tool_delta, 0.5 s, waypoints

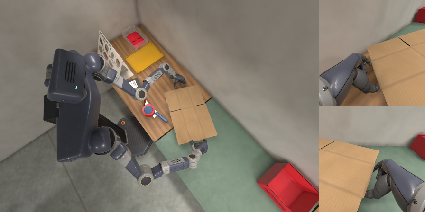R 246 1150 123, -11 87 49, 97 0 23, 44, tips 15 6 124, 15 87 125, 6 43 74, -10 40 66, -21 39 60. L 134 1151 580, 12 87 -48, -97 0 -24, 43, tips 13 -7 124, 15 -87 125, 6 -43 74, -10 -40 66, -21 -39 59. Base. Camera 1266, -4 94 33, 100 4 0

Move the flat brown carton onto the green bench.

R504500502501500499500t504500500i501501501m500500500r500500500l500500500 L505499502500501500499t506499500i502500500m500500500r500500499l500500500 B498481508
